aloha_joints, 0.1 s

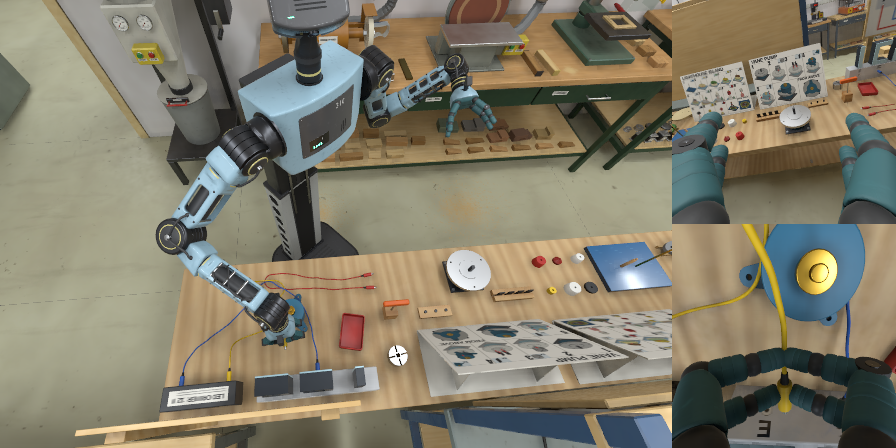R joints -19 56 2 106 50 -78 -42, 362 -434 70, 8 -5 -100, 57 82 0, 0, tips 19 -5 107, 19 6 107, -19 11 107, -19 -10 107. L joints -12 18 62 123 -82 97 -153, 361 399 362, 75 -59 -31, -66 -72 -22, 112, tips 19 66 131, 19 -66 131, -19 -66 131, -19 66 131. Torso joints 873. Base. Camera 589 -459 1051, -35 37 -86, 71 70 1
[-0.216, 0.319, 1.090, 2.148, -1.439, 1.687, -2.666, 1.00, 0.019, 0.066, 0.131, 0.019, -0.066, 0.131, -0.019, -0.066, 0.131, -0.019, 0.066, 0.131, -0.328, 0.981, 0.031, 1.852, 0.865, -1.366, -0.740, 0.00, 0.019, -0.005, 0.107, 0.019, 0.006, 0.107, -0.019, 0.011, 0.107, -0.019, -0.010, 0.107, 0.873, 0.000, 0.000, 0.000]

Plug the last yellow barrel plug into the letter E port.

[-0.216, 0.319, 1.091, 2.147, -1.439, 1.687, -2.667, 1.00, 0.019, 0.066, 0.131, 0.019, -0.066, 0.131, -0.019, -0.066, 0.131, -0.019, 0.066, 0.131, -0.123, 0.933, -0.071, 1.563, 0.925, -1.374, -0.836, 0.00, 0.019, 0.005, 0.099, 0.019, -0.009, 0.094, -0.019, -0.004, 0.095, -0.019, 0.005, 0.095, 0.873, 0.000, 0.000, 0.000]
